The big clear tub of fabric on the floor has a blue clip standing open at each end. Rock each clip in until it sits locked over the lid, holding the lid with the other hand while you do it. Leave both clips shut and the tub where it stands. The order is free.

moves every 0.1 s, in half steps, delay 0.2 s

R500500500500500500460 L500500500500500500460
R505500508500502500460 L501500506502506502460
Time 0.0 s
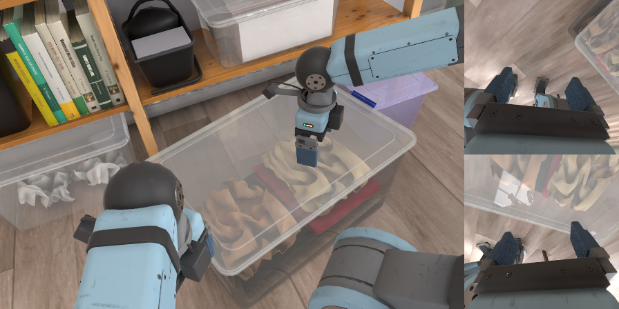C546 R524646394500600500542500591093e614563370 L469621311500600500542500591094e473571211

R514498521500504500460 L501500514506514503460
R521496532500506502460 L504500524511520507460
R528496542502508502460 L505500530513526509460
R532496549502510502460 L505500532513530511460
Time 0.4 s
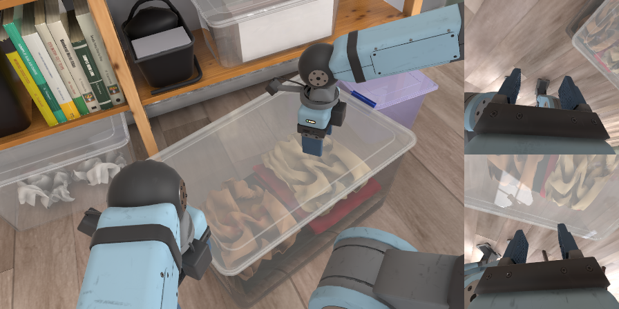C546 R527646398499600500545500590052e616562371 L469621314497600505550497586053e473570212

R535496553500510502469 L505500532513532511469
R537496555502510502500 L505498534515532511500
R539496555502512500500 L505498534515532511500
R537496555502512502500 L505500534515530511500
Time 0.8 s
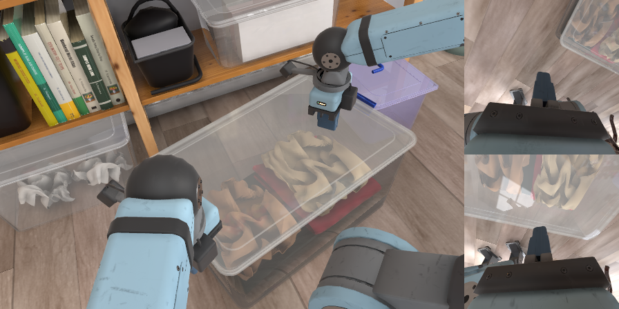C546 R534645410498600501551500586000e620558374 L470621321492598516570494571000e470569214

R535494557502510502500 L507500534515530511500
R537496555502510502500 L507498534513532511500
R537494557502512502500 L507498534513532509500e483488512
R537496555500512502500 L507498534515530509500e483488512
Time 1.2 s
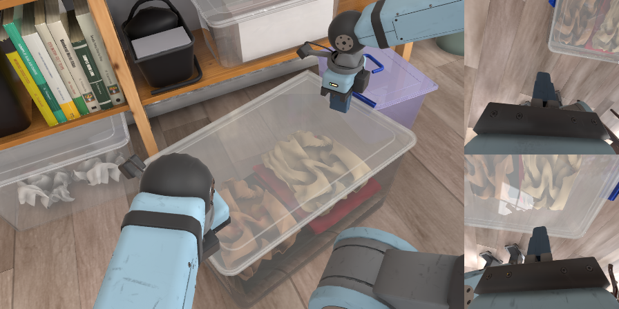C546 R543644422497600503558499581000e622555376 L472621329489595529585494552000e468567216

R537496555500510502500 L507498534515530511500
R537494555502510502500 L507498536515532511500
R537494555502512500500 L507500534515532511500
R537496555502512500500 L507498534515532511500
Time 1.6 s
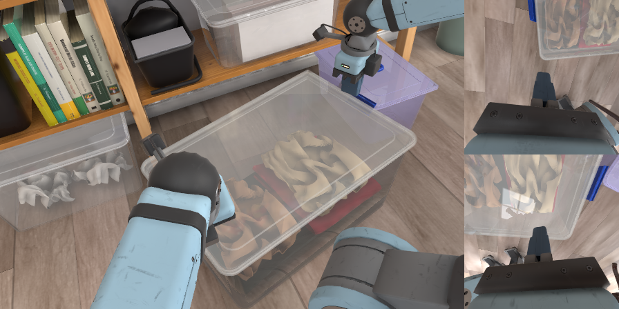C546 R550643433496600504564500577000e624553378 L473620335490591540594496533000e466565218

R535496555502510502500 L507498534515530509500
R537494557502510502500 L509498531513530509500
R537494557502512502500 L507498532513532511500
R537496555502512502500 L507498534515532511500
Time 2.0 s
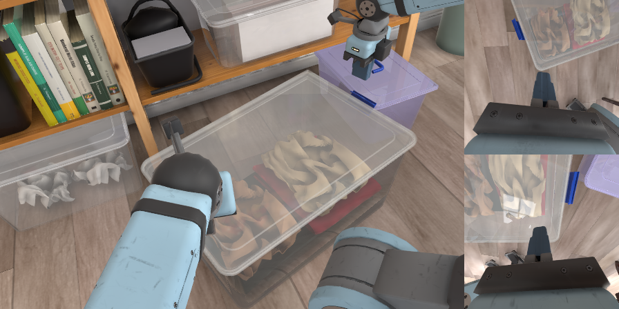C546 R559642447496600505571499570000e624550382 L475620344495585553600502506000e463562222

R537496555502510502500 L509498533515530511500
R537494555502510502500 L509498531515530511500
R535494555502510502500 L509498531515532509500
R532496549502510502500 L509498531513532509500
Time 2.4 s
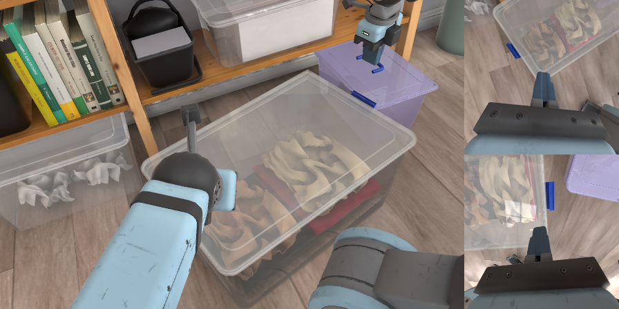C546 R566641458494600507576500565000e623549384 L477620350501579561598510486000e461560225

R530498544500510500500 L509498531513530509500e481468534
R523498534500508500500 L508498525511524509500e483470530
R516496527502504500500 L506500518509518507500e488478523
R511498515502502500500 L505498512506512503500e493488515
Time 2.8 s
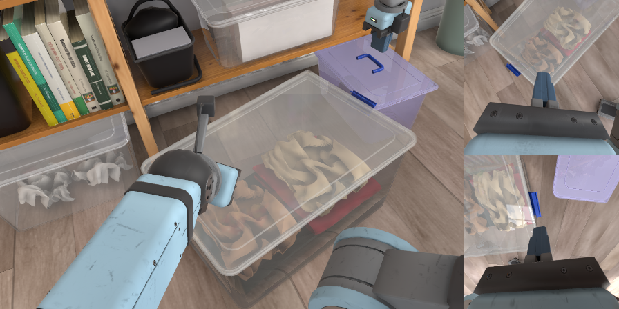C546 R573640469494600508581500558000e619547388 L479619357511572568591521464000e457552233

Le497494506
hold
hold
hold
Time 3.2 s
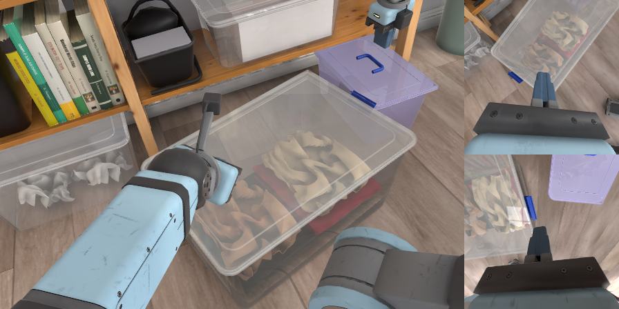C546 R575640471494599509582500558000e619547388 L479619359513571570589523460000e456551235

R500504500 L500506500
R500514500e500516500 L500516500e500516500
R500530500e502532500 L500530500e498532500
R500544500e500542500 L500542500e500542500
R500550502e492546501 L500550500e504544502
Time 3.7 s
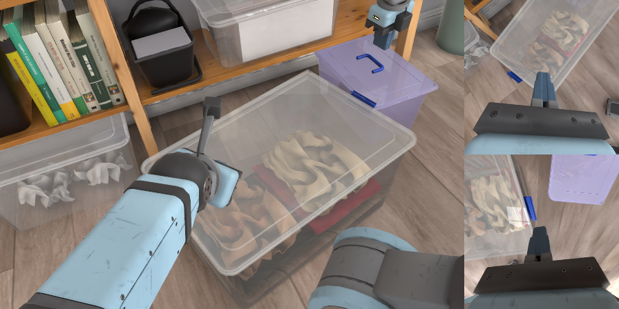C546 R575643471494599509582500558000e618551388 L479623359513571570589523460000e456554235

R500550500e492546499 L500548500e504542502
R500544498e498542500 L500542500e502540502
R500540500e502538500 L500540500e500540500
R500540500e500540500 L500542500e500542500
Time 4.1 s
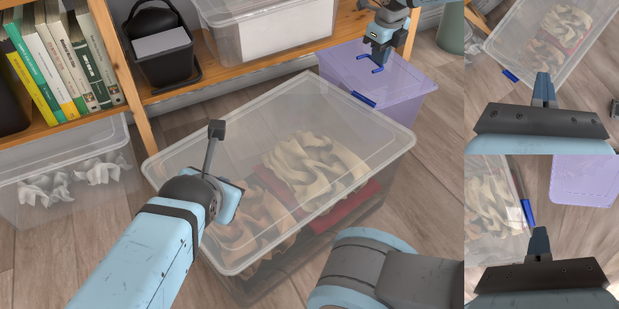C546 R575654471494599509582500558000e617560388 L479633359513571570589523460000e457563235

R500540500e500542500 L498540500e500540500
R500540500e500540500 L500538500e500540500
R500538500e502538500 L500538500e500540500
R500538500e502540500 L500538500e500540500
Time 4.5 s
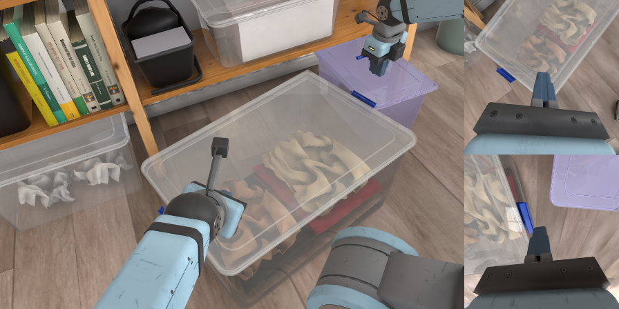C546 R575663471494599509582500558000e617569388 L479642359513571570589523460000e457572235

R500534500e504538500 L500534500e498538498
R500526500e510532501 L500526500e494536497
Le496520498
hold
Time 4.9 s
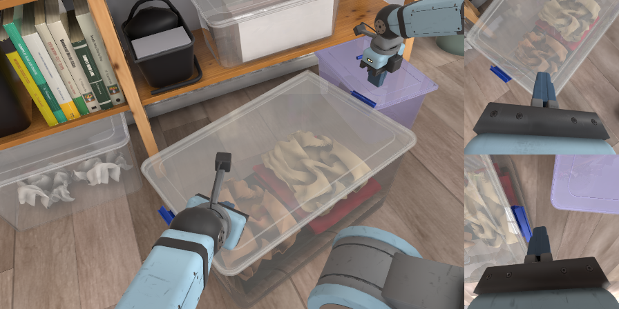C546 R575670471494599509582500558000e618577388 L479650359513571570589523460000e456581235

hold
hold
hold
R496510498 L500524500
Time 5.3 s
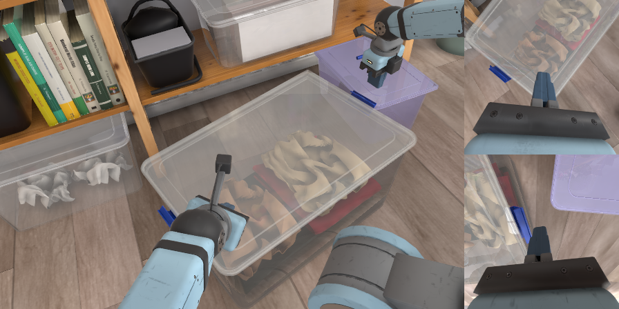C546 R575670471494599509582500558000e619578388 L479650359513571570589523460000e456581235

R492522497 L500548500
R492526497 L500564500
R492522499 L500570500500502500500
R494520501 L500564500
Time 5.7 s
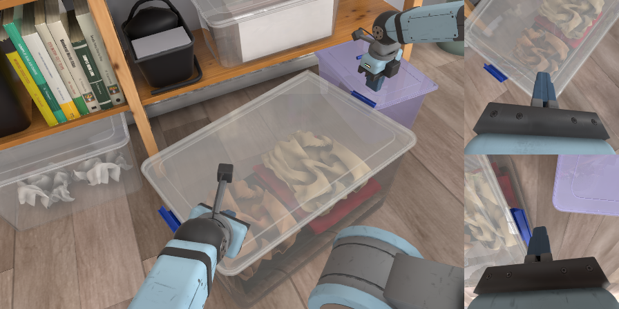C546 R574674470494599509582500558000e616579388 L479659359513571570589523460000e460583237

R498520500 L500550500
R498518500 L500534498
R498518500 L500524498
R498518502 L500518500
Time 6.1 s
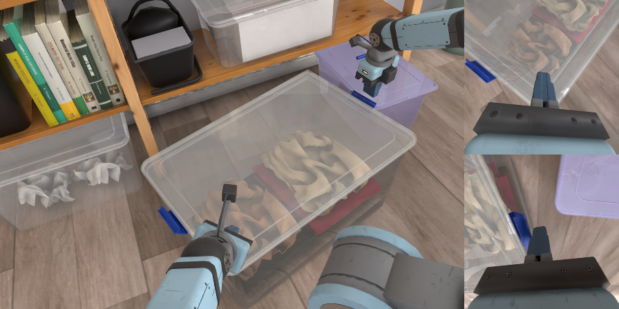C546 R573678470494599509582500558000e612581388 L479670359514571569588523459000e465583243

R498516500 L500518500
hold
R500504500
hold
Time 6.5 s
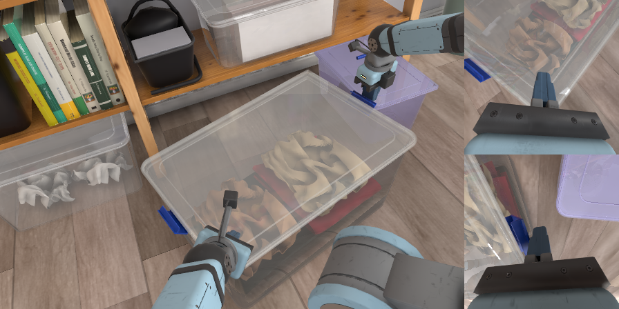C546 R572681470494599509582500558000e609583388 L479672359514571570588523459000e467583244

hold
R494498497
R489496491
R489490491
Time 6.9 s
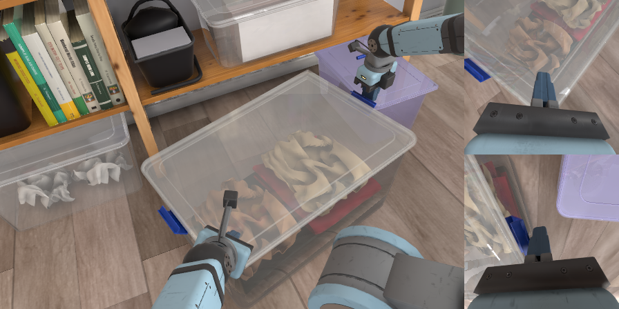C546 R572681470494599509582500558000e609583388 L479672359514571569588523459000e466583244

R489486493
R487484493
R485484489
R485486489
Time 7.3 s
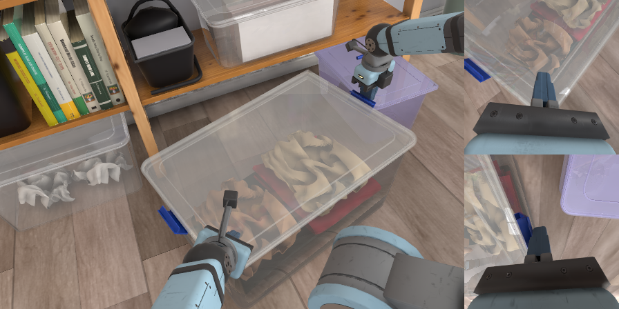C546 R570678468494599509582500558000e612582387 L479672359514571569588523459000e466583244

R485490489
R489494493
hold
hold
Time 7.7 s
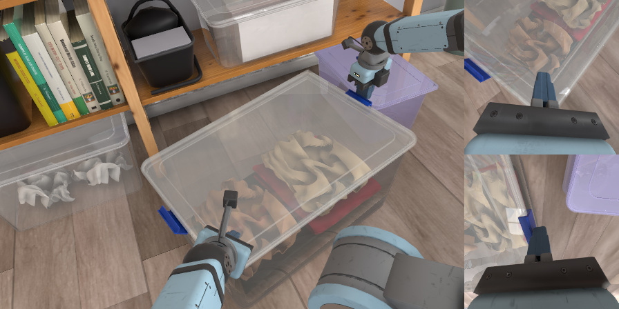C546 R567676466494599509582500558000e614582387 L479672359514571569588523459000e466583244

R502472500 L500508500
R498444496
R470440481498500500500
R438456459
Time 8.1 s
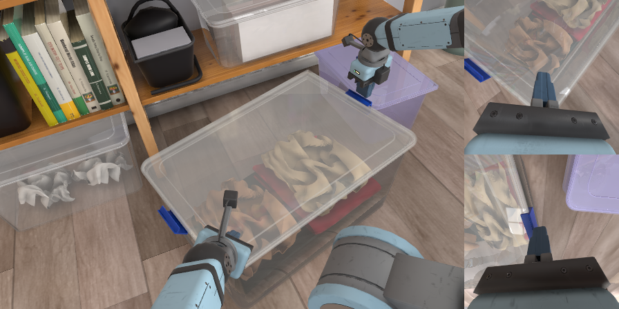C546 R566669466494599509582500558000e618579387 L479672359514571569588523459000e467583245

R419474447496500500500
R411486444
R407490444496500500500
R407490444496500500500
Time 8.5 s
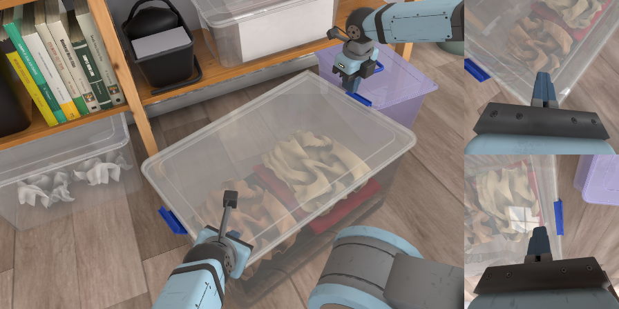C546 R550662456494600507582501558000e618580386 L479672359514571569588523459000e466583245

R407492442
R407492442496500500500
R409492442
R409494442496500500500
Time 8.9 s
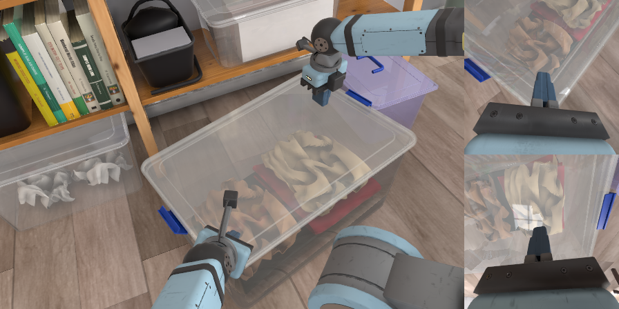C546 R530660443494600505582502557000e610585384 L479672359514571569588523459000e466583245

R408496440
R408496440496498500500
R408498438
R410500438498500500500
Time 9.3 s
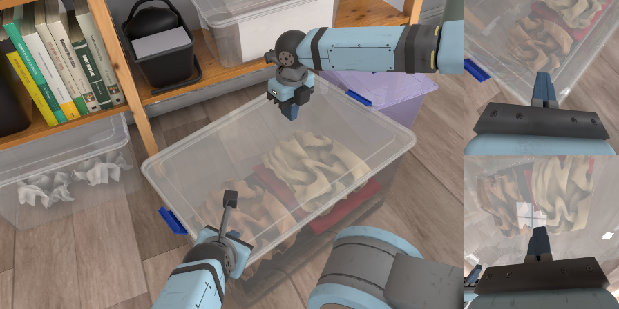C546 R509658430494600503582504558000e598591382 L479672359514571569588523459000e466583245

R412502435496500500500
R412502435
R414504435496500500500
R414506433
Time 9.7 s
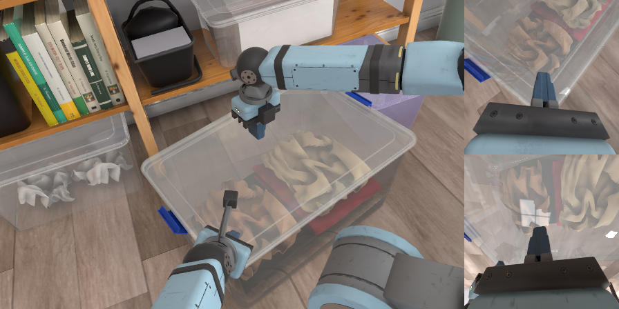C546 R490658416494600501581505558000e584597377 L479672359514571569588523459000e466583245

R414508433498500500500
R414510431496500500500
R416512431
R416512431
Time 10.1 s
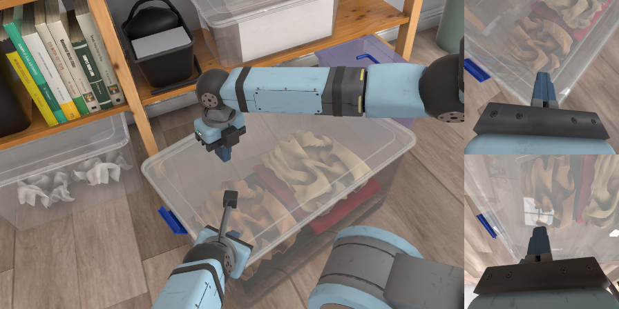C546 R473659403494600499581506558000e572599373 L479672359514571569588523459000e466583245

R416510431498500502500
R416510433496500502500
R418516435496500500500
R424522438
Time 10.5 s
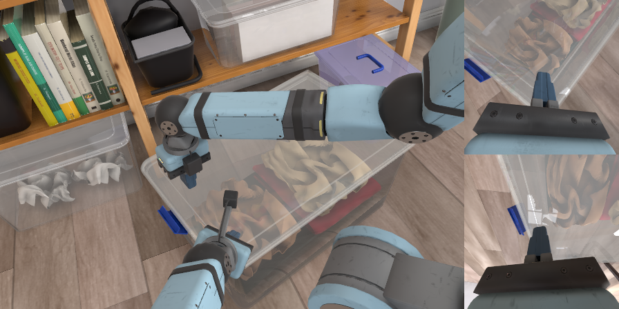C546 R452662386493600496581508557000e551601363 L479672359514571569588523459000e466583245

R442528453
R463528471
R483518487
hold
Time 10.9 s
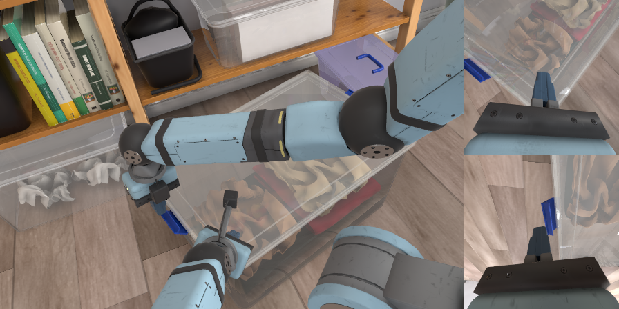C546 R439667375493600495581508557000e537598356 L479672359514571569588523459000e466583245

R500502500
R500502500498500500500
hold
hold
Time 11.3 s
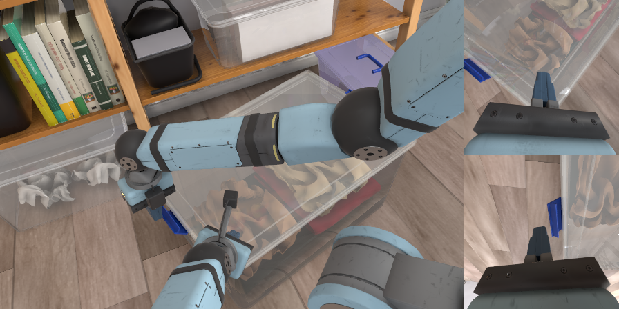C546 R438668375493600495581509557000e536598356 L479672359514571569588523459000e466583245

R500520498
R499540494
R499546494
R498540498
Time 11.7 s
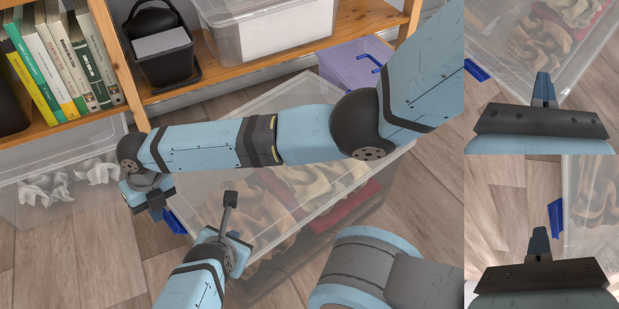C546 R438672374493600495581509557000e534598355 L479672359514571569588523459000e466583245

R498536498
R500532498
R506516503
R513500509
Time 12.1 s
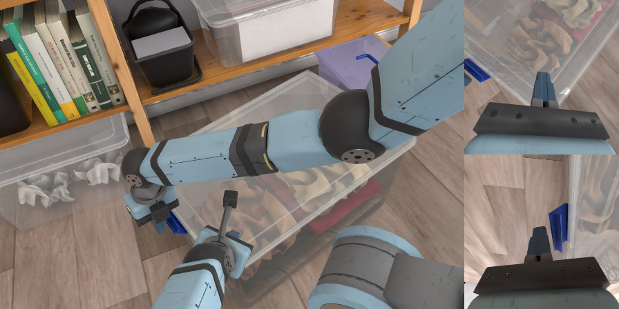C546 R438680374493600495581509557000e530596353 L479672359514571569588523459000e466583245

R513492511502500498500
R511488507504500496500
R513486509505500494500
R515486511505500494500
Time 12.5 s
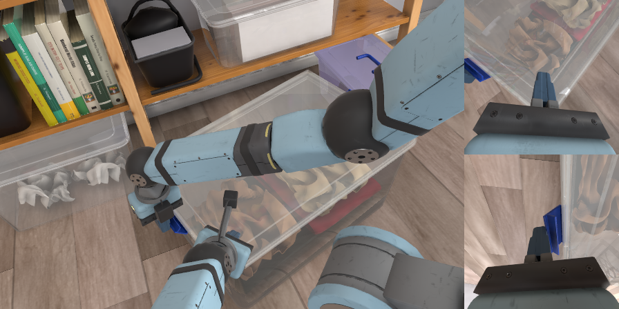C546 R440679375494600496581507558000e533597354 L479672359514571569588523459000e466583245

R515488513503500494500
R515490513503500494500
R511496507504500496500
hold
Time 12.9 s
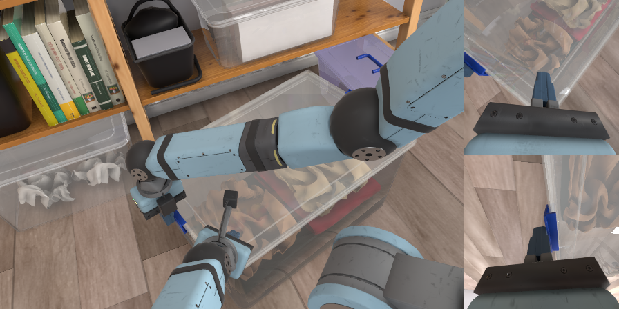C546 R443676378499600499582501558000e536598356 L479672359514571569588523459000e466583245

hold
R500478498 L500492500
R496454498e511500515 L500472498
R493430507 L498448496
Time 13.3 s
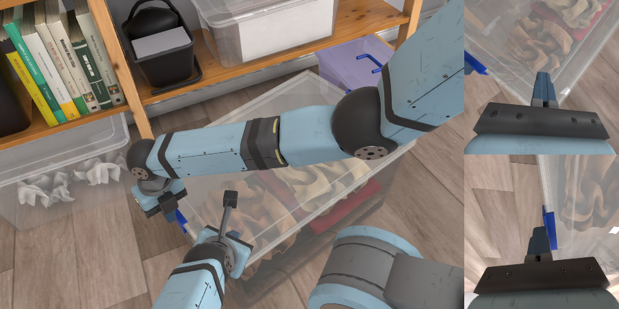C546 R443674378500600500581500558000e537598356 L479672359514571569588523459000e466583244

R491422511500500500540 L495436494500500500540
R489420515498500498540 L493436491500500500540
R488426519500500498540 L495442488500500500540
R490444519500500500540 L495456488500500500540
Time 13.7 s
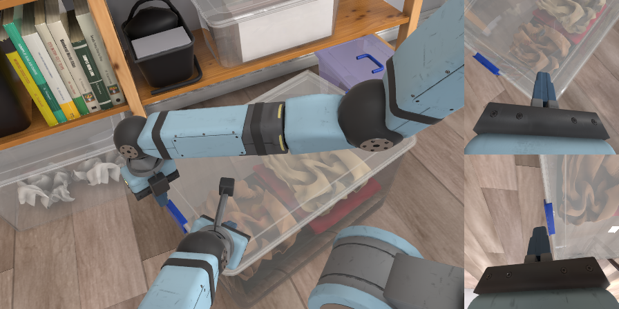C546 R442657380500600500581500558000e539597361 L478659357514571569588523459006e459583236

R493462515500500500540 L495470492500500500540e479490486
R497480508500500500540 L498486496500500500540
R498494502500500500533 L500496498500500500527
hold
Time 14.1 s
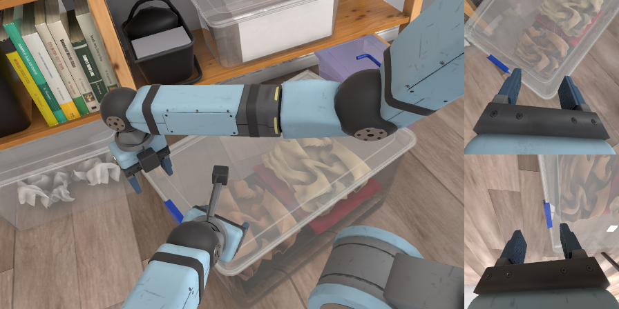C546 R440648383500600500581500558080e538596364 L478652356513571569588523459086e454581233

hold
hold
hold
hold
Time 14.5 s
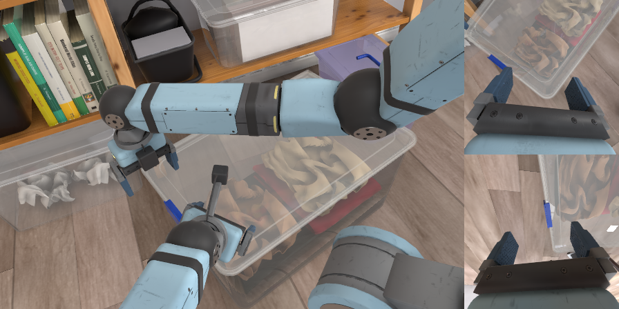C546 R440648383500600500581500558093e538596364 L477652355513571569588523459094e454581232

hold
hold
hold
hold
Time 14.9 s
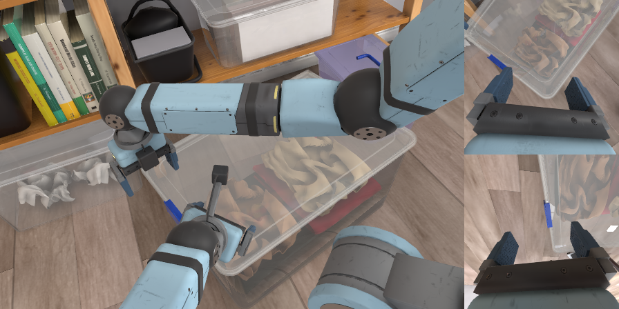C546 R440648383500600500581500558093e538596364 L477652355513571569588523459094e454581232

hold
hold
hold
hold
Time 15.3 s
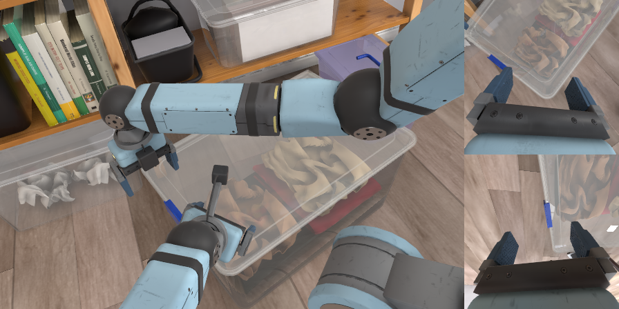C546 R440648383500600500581500558093e538596364 L477652355513571569588523459094e454581232

done
